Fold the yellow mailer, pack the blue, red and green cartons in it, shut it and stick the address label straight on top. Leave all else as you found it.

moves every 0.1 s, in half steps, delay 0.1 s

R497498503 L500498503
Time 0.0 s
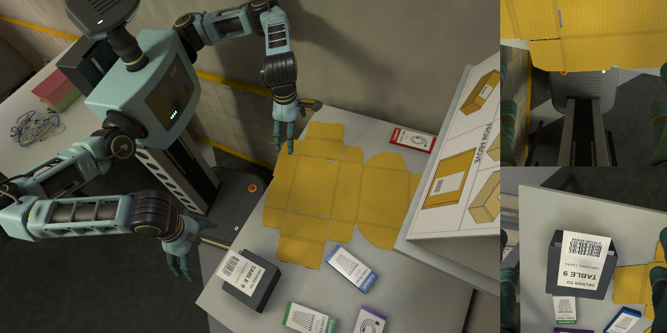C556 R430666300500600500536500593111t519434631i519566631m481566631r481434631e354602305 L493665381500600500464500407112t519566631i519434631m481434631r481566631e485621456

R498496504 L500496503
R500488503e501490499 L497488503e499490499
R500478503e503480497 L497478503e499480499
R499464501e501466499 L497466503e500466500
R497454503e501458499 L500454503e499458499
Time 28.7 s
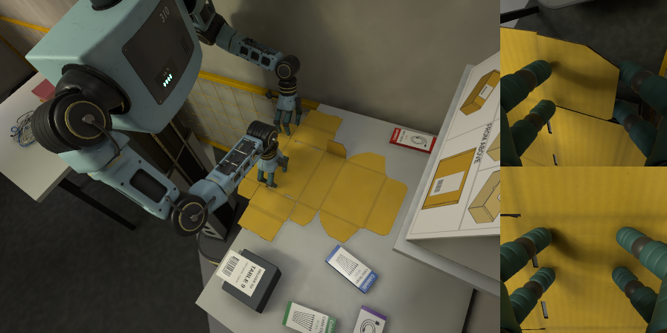C556 R475710372501600500554500584048t519468631i519532631m481532631r481467631e431639312 L489712423488593465551536578048t519532631i519468631m481468631r481532631e434632477

Rm500499500 L484440476
Ri500502501r500503500 L477438464
L471444453i500501499m500501499
L465458445498500505500t500487497i500520495m500520495r500480495
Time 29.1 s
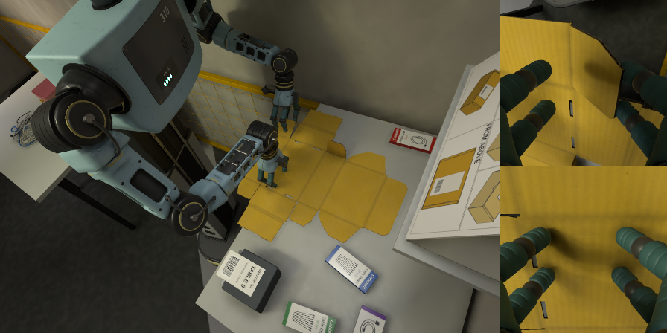C556 R475711372501600500554500584048t519468631i519532631m481532631r481467631e431639312 L487702420488593465551536578049t519533631i519468631m481468631r481534631e432631478

L464470441495502509500t500475492i500538485m500538485r500462486
R499512498500502500500 L462490437492502512500t500468487i500545476m500545476r500454476
Rt500502501r500504501 L463506439490504513500t500481492i500528484m500528484r500470483e498520467
Rr500504500 L468526446493504514500t500514507i500477510m500479509r500518508
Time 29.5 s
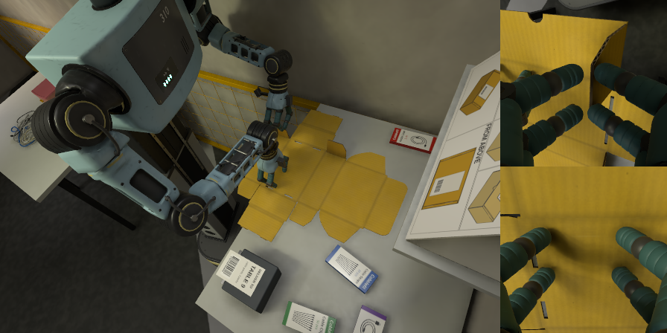C556 R475711372500600500554500584048t519468631i519532631m481532631r481467631e431639312 L481696410484592464550539577000t519511624i519499621m481496622r481507624e430632476

L473538455493504514500t500512507i500477511m500481509r500516508
L480546467493502514500m500483508
L487548479492502512500t500506503i500490504
Rt500501500 L493538488t500501501r500507502
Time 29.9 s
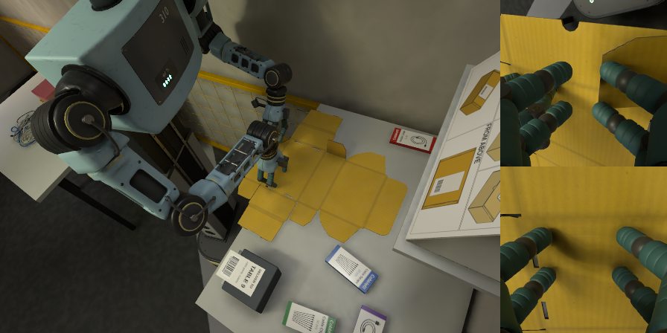C556 R475710372500600500554500584048t518469631i519533631m481532631r481468631e431639312 L476702401476588460548547574024t519521630i519481630m481481630r481518630e431635470

L499522496
L506490509r500505501
L516464524
Ri500501500 L527454541
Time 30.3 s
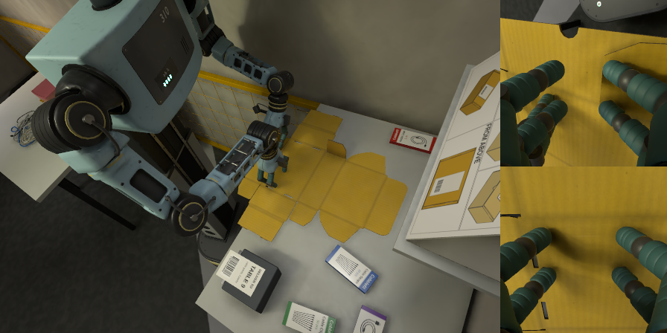C556 R475710372500600500555500584048t518468631i519532631m481532631r481468631e431639312 L475706400473587458547550573028t519522631i519478631m481478631r481522631e432636469

R499510498 L537458556
R499490498e503496490 L539478562r500501500e514488525
R499466492501500497500 L541490555504500499500t500506500i500495500m500494500r500504500
R509448468507502491500t501500500r500500501 L542484520521500487500t500510500i500490500m500490500r500507499
